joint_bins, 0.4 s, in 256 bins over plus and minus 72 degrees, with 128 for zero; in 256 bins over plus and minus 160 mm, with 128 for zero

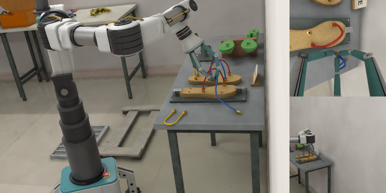R joints 97 55 -93 104 -116 83 -70, 625 -280 910, 41 -22 -88, 42 -81 40, 12, tips 0 -16 199, 10 3 197, -10 3 198. Torso joints 307. Base. Camera 233 -1623 1511, 7 91 -42, 98 -15 -16

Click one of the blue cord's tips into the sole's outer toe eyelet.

125 113 120 119 116 136 124 0 128 128 128 128 128 128 128 128 128 128 128 128 128
